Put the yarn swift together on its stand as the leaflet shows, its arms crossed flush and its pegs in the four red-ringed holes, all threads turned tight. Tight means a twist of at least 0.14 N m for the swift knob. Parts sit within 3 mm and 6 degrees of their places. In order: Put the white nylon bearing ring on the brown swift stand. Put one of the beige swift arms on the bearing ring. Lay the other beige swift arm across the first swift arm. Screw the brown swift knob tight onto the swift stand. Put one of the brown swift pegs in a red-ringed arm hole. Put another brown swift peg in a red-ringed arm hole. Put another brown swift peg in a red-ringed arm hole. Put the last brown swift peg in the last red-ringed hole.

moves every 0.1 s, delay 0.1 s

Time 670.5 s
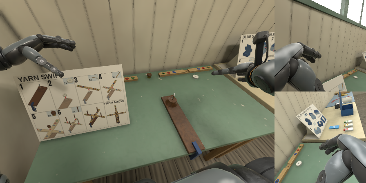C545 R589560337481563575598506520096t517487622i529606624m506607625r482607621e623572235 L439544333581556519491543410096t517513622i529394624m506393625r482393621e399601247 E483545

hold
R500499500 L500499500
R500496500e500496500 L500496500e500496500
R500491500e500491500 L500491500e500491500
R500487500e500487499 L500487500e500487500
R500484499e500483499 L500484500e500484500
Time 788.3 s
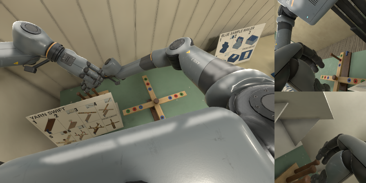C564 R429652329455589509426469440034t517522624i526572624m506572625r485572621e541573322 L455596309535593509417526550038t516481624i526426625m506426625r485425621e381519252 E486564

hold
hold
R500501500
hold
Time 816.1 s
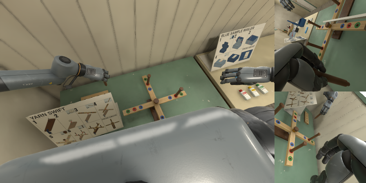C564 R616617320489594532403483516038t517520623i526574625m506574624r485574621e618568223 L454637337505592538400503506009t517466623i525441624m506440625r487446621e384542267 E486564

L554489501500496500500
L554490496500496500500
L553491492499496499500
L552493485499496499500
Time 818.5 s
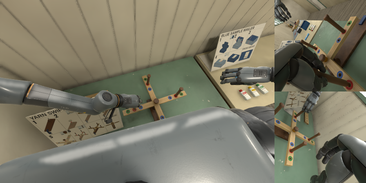C564 R616617320489594532403483516038t517520623i526574625m506574624r485574621e618568223 L496651301510595529401512493009t517466623i525441624m506440625r487446621e395558279 E486564

L499504500
L500503500
hold
L500500500
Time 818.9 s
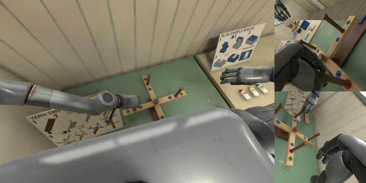C564 R616617320489594532403483516038t517520623i526574625m506574624r485574621e618568223 L496652301510595529401512493009t517466623i525441624m506440625r487446621e395559279 E486564

hold
L500501500
L500505500
L500508500
L499505501
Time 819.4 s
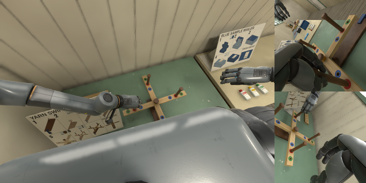C564 R616617320489594532403483516038t517520623i526574625m506574624r485574621e618568223 L496654301510595529401512493009t517466623i525441624m506440625r487446621e395561278 E486564

L499501502
L499500502
hold
Lt504479492i499514494m500510495
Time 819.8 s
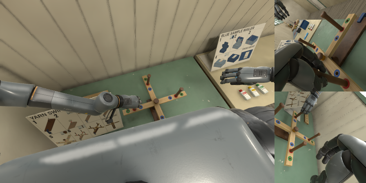C564 R616617320489594532403483516038t517520623i526574625m506574624r485574621e618568223 L495654302510595529401512493009t517466623i525441624m506440625r487446621e395561278 E486564

hold
hold
Lt502489497i499507498m500505498
Lt499500500i500500501m500500501
Lt500501500i500499500m500499500r500499500
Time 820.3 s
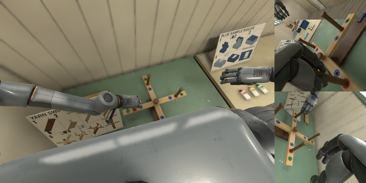C564 R616617320489594532403483516038t517520623i526574625m506574624r485574621e618568223 L495654302510595529401512493011t517467623i525440625m506440625r487446621e395561278 E486564

Lt500501500i500499500m500498500r500498500
Lt500501499i500498499m500498499r500497500
Lt500502499i500497499m500498499r500496500
Lt500509500i501491500m500492500r499491500
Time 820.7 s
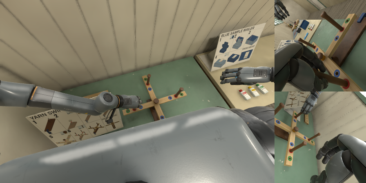C564 R616617320489594532403483516038t517520623i526574625m506574624r485574621e618568223 L495654302510595529401512493015t517469623i525438624m506437625r487443621e395561278 E486564

Lt500511501i501488501m500489500r499487500
Lr499489500
L500499500r499490500
L499487499t500502500
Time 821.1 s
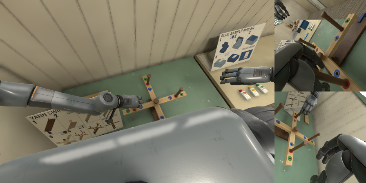C564 R616617320489594532403483516038t517520623i526574625m506574624r485574621e618568223 L496654302510595529401512493037t517479624i526426625m506426625r485429621e395561278 E486564

L499474497
L499467496500500499500
L499465496500499497500
L499470496499498491500
